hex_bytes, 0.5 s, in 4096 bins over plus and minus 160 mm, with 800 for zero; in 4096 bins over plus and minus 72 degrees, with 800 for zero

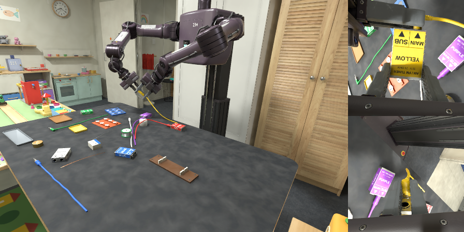R -192 257 1128, 64 76 10, 75 -65 12, 12. L -181 249 1052, -66 71 24, 74 66 10, 44. Base. Camera 402, 1 33 94, 100 -3 0

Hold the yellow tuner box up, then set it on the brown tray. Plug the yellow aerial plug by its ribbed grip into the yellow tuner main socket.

8608026EC800800800BE5800800800800800800AF2800800800
